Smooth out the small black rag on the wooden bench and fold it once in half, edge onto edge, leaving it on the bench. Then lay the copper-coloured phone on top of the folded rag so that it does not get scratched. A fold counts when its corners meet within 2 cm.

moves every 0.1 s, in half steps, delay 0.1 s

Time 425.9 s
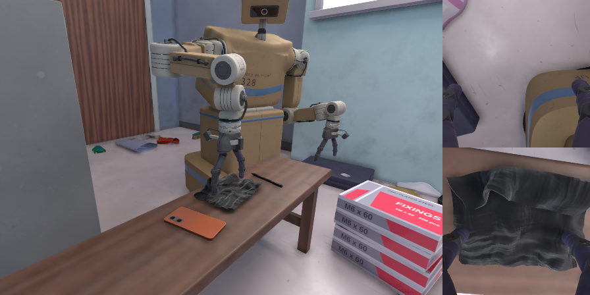C517 R506572404500600500561499579111t500435646i500563647e462488428 L630593522497600505415500447126t500575646i500426647e596551574

R501518502
R501514502
R499512503500500500500
R496506506
R490500512500502500500
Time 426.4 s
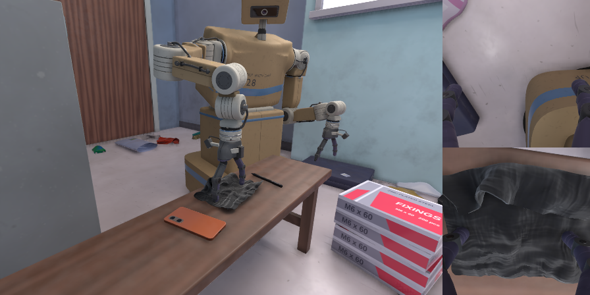C517 R506577404500600500562500579112t500435646i500564647e463490428 L630593522497600505415500447126t500575646i500426647e596552574

R486500516500504500500
R482500518501504502500
R480500519501504502500
R479500520500504500500t500501501
R479500520500506500500i500499500
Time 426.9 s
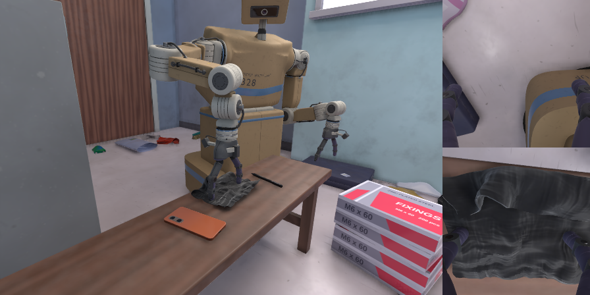C517 R503578407500600500564500577113t500435646i500565647e459490429 L630593522497600505415500447126t500575646i500426647e596552574

R480500519
R484500517501504502500t500502500
R486498516
R490490512500504500500t500502500
R491480509i500498500
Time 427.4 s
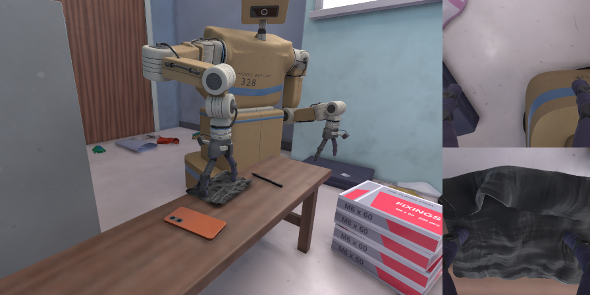C517 R499578410500600500566500575113t500435646i500565646e454490431 L630593522497600505415500447126t500575646i500426647e596552574

R487478513497502495500i500499500
R478482522493500490500t500499500
R467490532488500486500i500501500
R461494538486500485500
R456496542485500483500
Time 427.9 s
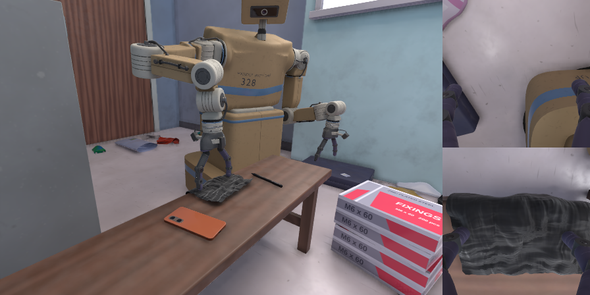C517 R494574415506600495567500574111t500436646i500563646e443488436 L630593522497600505415500447126t500575646i500426647e596552574

R456496542484500481500
R457500539481500480500
R462504537480500479500
R468508534479500475500
R472512529477500471500
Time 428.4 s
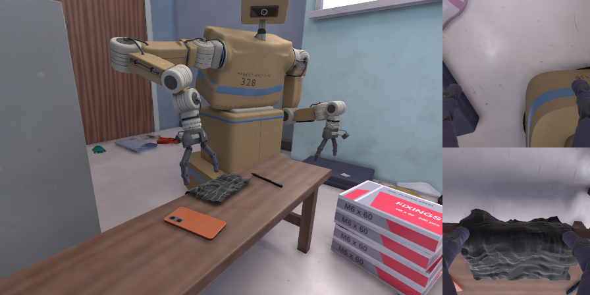C517 R483575425524595478567500574112t500435646i500564646e419481457 L630593522497600505415500447126t500575646i500426647e596552574

R473514527474500470500
R472514525472500471500
R470516521472500471500
R470514521473500473500
R480508514482500482500
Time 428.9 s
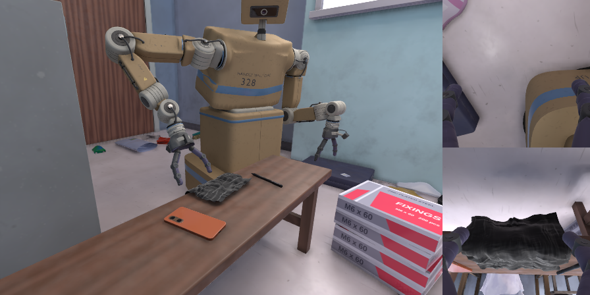C517 R477579430543582461568499574112t500435646i500564646e414476466 L630593522497600505415500447126t500575646i500426647e596552574

hold
hold
hold
hold
hold
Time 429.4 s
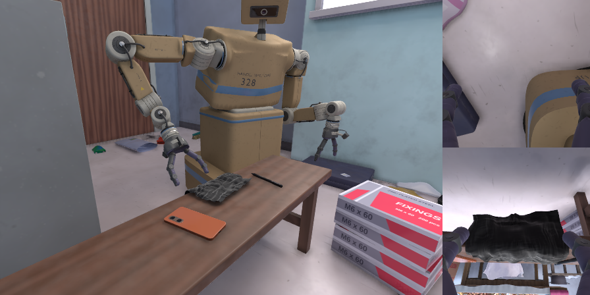C517 R475580432549575455568499574112t500435646i500564646e414478465 L630593522497600505415500447126t500575646i500426647e596552574

hold
hold
hold
hold
hold
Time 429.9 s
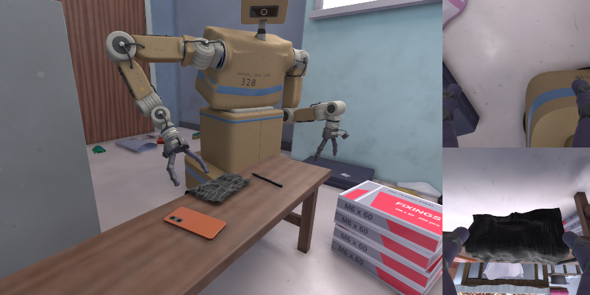C517 R475580432549575455568499574112t500435646i500564646e415478465 L630593522497600505415500447126t500575646i500426647e596552574

hold
hold
hold
hold
hold
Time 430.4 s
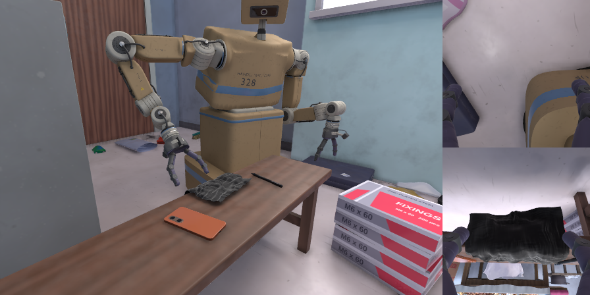C517 R475580432549575455568499574112t500435646i500564646e415478465 L630593522497600505415500447126t500575646i500426647e596552574

hold
R500518500487498493500t500506500i500494500
R498538501475498486500
R497552504469496482500i500495500
R499550503468496480500i500495500e550628471
R502548504468496480500t500501500e547632501
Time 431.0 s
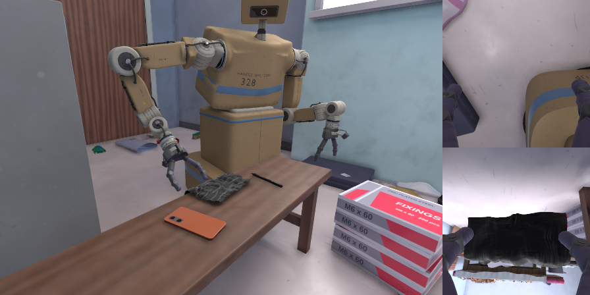C517 R475586431556564447567504575101t500441646i500559646e420491458 L630593522497600505415500447126t500575646i500426647e596552574

R503550505467498478500t500502500e544636534
R507548505468498476500t500503500e537630564
R508546503469498478500t500501500i500494500e529618595
R506538499471500483500t500506501i500488501e532602605
R508530494471500483500t500501500i500497500e553598615
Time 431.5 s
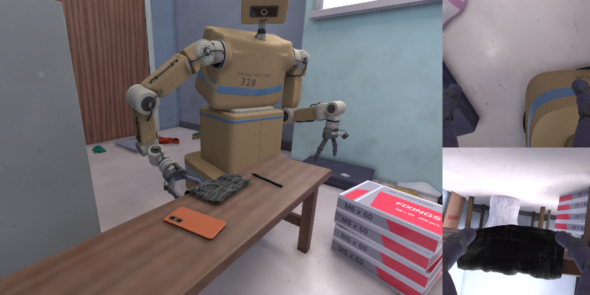C517 R477598431568536436565511575094t500444646i500554646e430523468 L630593522497600505415500447126t500575646i500426647e596552574

R510526488478500487500i500504500e577596605
R513524482485500492500e597582577
R523522475491502496500e594558540
R531514469493502495500i500502500e569534508
R542504459492500493500
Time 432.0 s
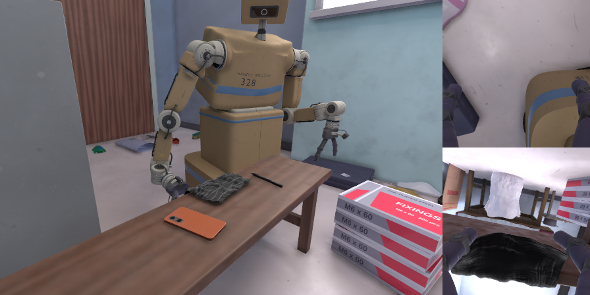C517 R481605427572516432566517573092t500445646i500554647e451545490 L630593522497600505415500447126t500575646i500426647e596552574

R548498454492498493500
R550496453493498495500
R541496462494500496500
R531496469494500496500
R518498482
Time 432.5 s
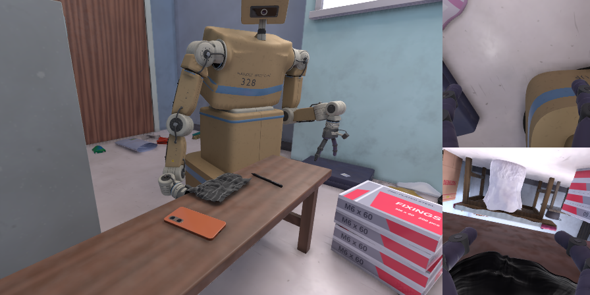C517 R493605416573507432566518573093t500445646i500554647e460548484 L630593522497600505415500447126t500575646i500426647e596552574

hold
hold
hold
hold
hold
hold
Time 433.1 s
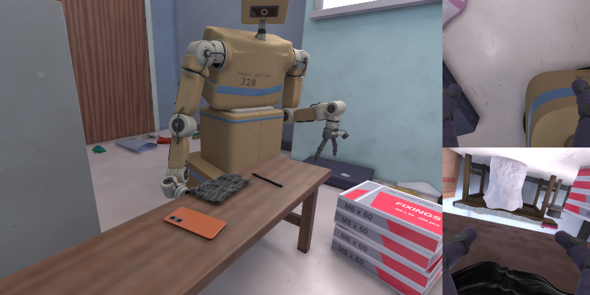C517 R495606415573506432566518573093t500445646i500554647e461548483 L630593522497600505415500447126t500575646i500426647e596552574

hold
R491486504503490496500
R483476511506484495500
R479472517506486495500
R480472519
R479474520498498496500
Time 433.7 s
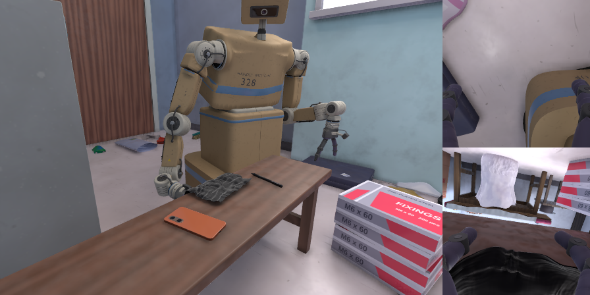C517 R491602417579506439560514579093t500445646i500554647e456546483 L630593522497600505415500447126t500575646i500426647e596552574

R480474519
R482472518500498496500
R482470518502498495500
R483468515502498495500e456478506
R485466514502496495500e451472504
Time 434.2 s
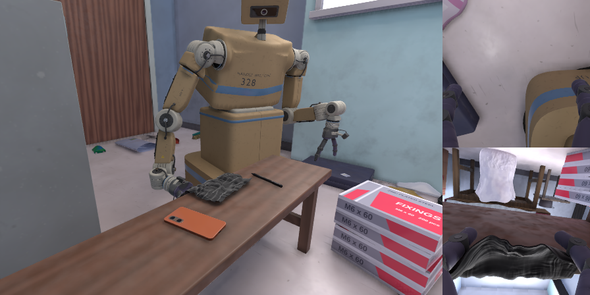C517 R486595422580504440560511579093t500445646i500554647e445542486 L630593522497600505415500447126t500575646i500426647e596552574

R487464511502496495500e451470500
R489464510502496495500e456472497
R491462509502494495500e461472493
R494462505502494495500e465470493
R497462504502496495500e462466492
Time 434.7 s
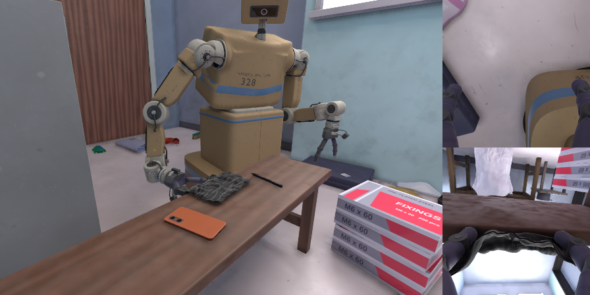C517 R483588424582502443557507582093t500445646i500554647e435535485 L630593522497600505415500447126t500575646i500426647e596551574

R501460502502498495500
R501462502504498496500
R500464500
R500476500
R500490500499500498500
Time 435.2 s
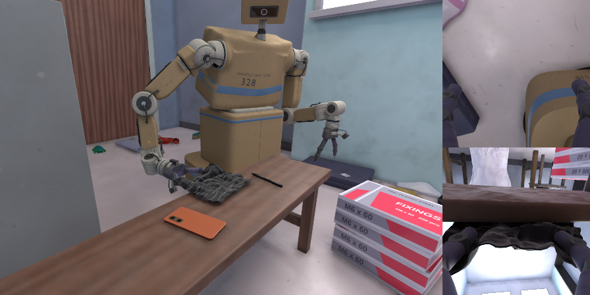C517 R483579424583501444556502583093t500445646i500554647e426525481 L630593522497600505415500447126t500575646i500426647e596552574

hold
hold
hold
hold
R504484498502500499500
R507472496505500497500
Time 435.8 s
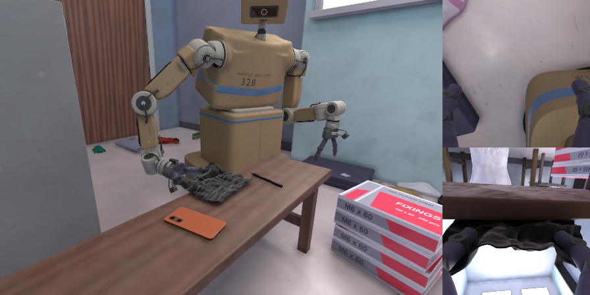C517 R483579424583500444556502583093t500445646i500554647e426526482 L630593522497600505415500447126t500575646i500426647e596552574

R511466495504500496500
R514468493504500496500
R517470489505500497500
R521474488
R524478486504500498500
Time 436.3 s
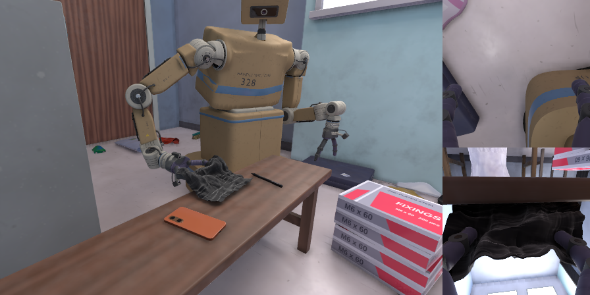C517 R487572422583501444556496583093t500445646i500554647e422519477 L630593522497600505415500447126t500575646i500426647e596552574

R525482483504500500500
R525488483504502503500
R525492483503502505500
R525496483505504506500
R523496484
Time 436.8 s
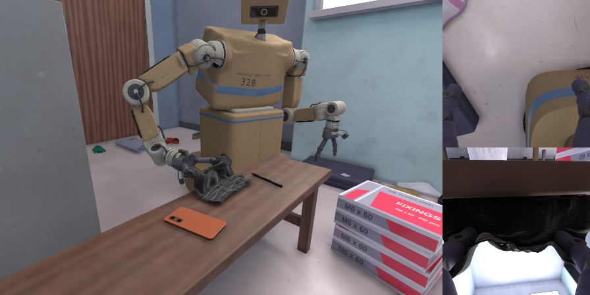C517 R493569417582504443557495582093t500445646i500554647e421515473 L630593522497600505415500447126t500575646i500426647e596552574

R515496490502502504500
hold
R501498502
hold
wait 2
R500500500507500510500t500495500i500506500
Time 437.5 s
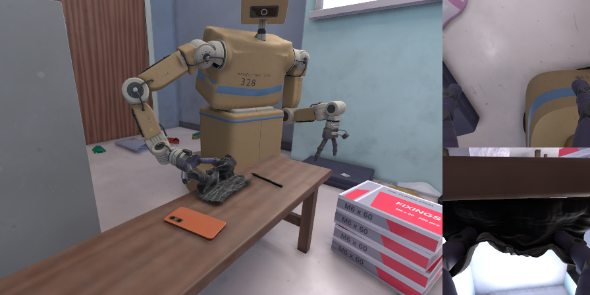C517 R496569415581507442559495581093t500445646i500554647e422514471 L630593522497600505415500447126t500575646i500426647e596552574

R502502499517502521500
R504504498522504527500t500496500
R504504500521502528500
R504500500520500526500
R504496498521498528500
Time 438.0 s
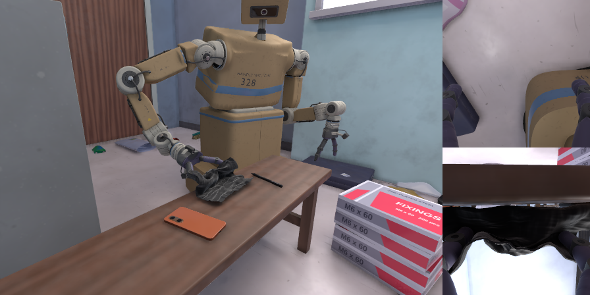C517 R496571415577527442561494579103t500440646i500560647e419503465 L630593522497600505415500447126t500575646i500426647e596552574

R504496498521498528500
R504496498519496529500
R504494498521496528500
R504494498520496526500
R505494497520496526500
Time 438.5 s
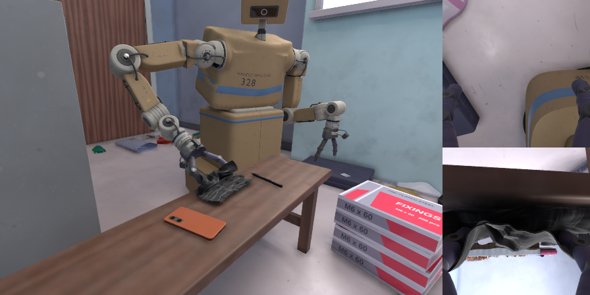C517 R497572415568554451561495579103t500440646i500560647e419488458 L630593522497600505415500447126t500575646i500426647e596552574

R505494497518496527500
R502494499512498519500
hold
hold
hold
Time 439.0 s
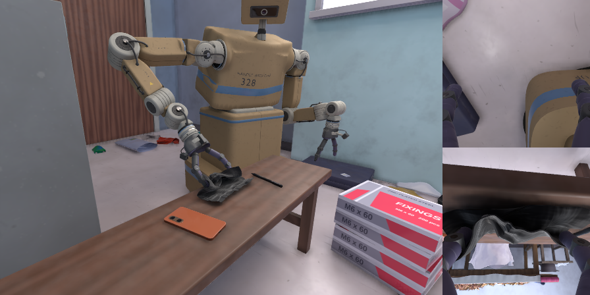C517 R497572414558570459560496580103t500440646i500560647e420481456 L630593522497600505415500447126t500575646i500426647e596552574

hold
hold
hold
hold
hold
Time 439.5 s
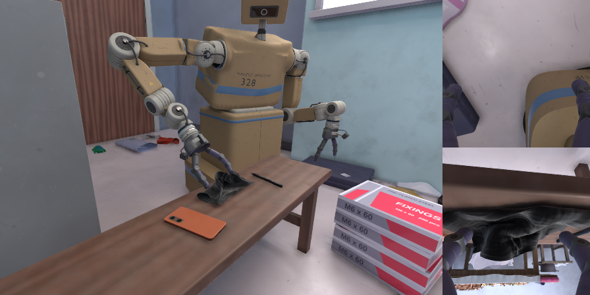C517 R497572414558570460560496580103t500440646i500560647e420481456 L630593522497600505415500447126t500575646i500426647e596552574

hold
hold
R511482495508500512500
R519468488516498523500
R519458484518498531500
